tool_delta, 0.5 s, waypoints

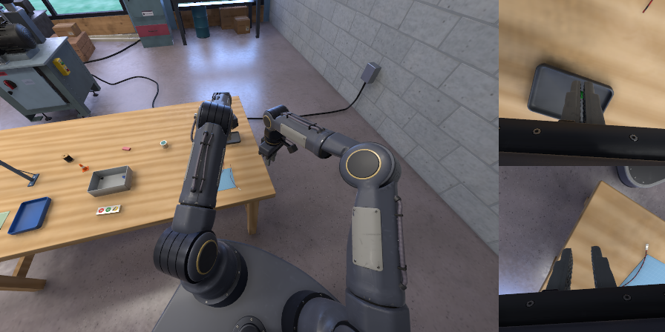R 88 604 477, 0 100 0, -66 0 -75, 22. L -111 680 691, 3 100 0, -89 3 -45, 3. Camera 1534, 0 80 60, 100 0 0

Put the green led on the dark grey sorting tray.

R500501499500500500500 L477484508496499501497
